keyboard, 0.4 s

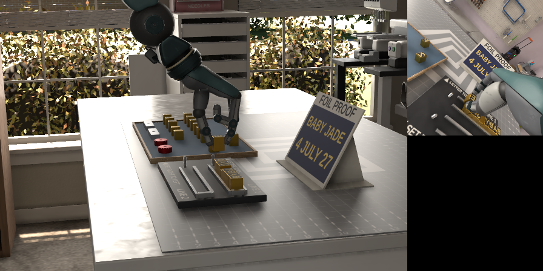R 21 269 1187, 0 100 0, 98 0 19, 6, tips 15 32 124, 15 62 125, 6 44 63. Base. Camera 348, 0 22 98, 100 2 0

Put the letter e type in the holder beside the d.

> a1 f4 s1 x6
